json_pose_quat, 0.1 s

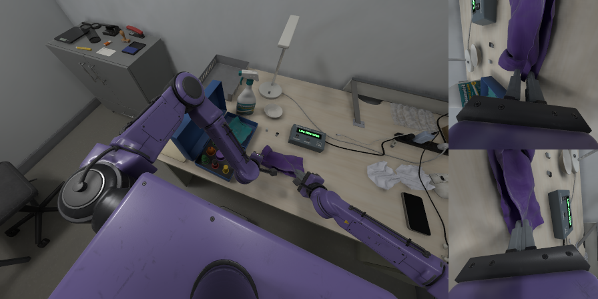R 463 -190 32, 68 34 -65, 69 -1 72, 2. L 460 0 26, 71 -15 -69, -69 1 -72, 16. Base. Head 25 62. Camera 108 27 697, 43 20 -88, 42 -91 0
{"right": {"position": [0.463, -0.190, 0.032], "rotation": [0.160, 0.596, 0.686, 0.386], "gripper": 0.002}, "left": {"position": [0.460, 0.000, 0.026], "rotation": [0.228, -0.626, 0.671, -0.325], "gripper": 0.016}, "base": [0.000, 0.000, 0.000], "head": [0.435, 1.082]}

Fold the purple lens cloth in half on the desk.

{"right": {"position": [0.463, -0.189, 0.032], "gripper": 0.003}, "left": {"position": [0.468, 0.000, 0.029], "rotation": [0.228, -0.626, 0.671, -0.324], "gripper": 0.020}}
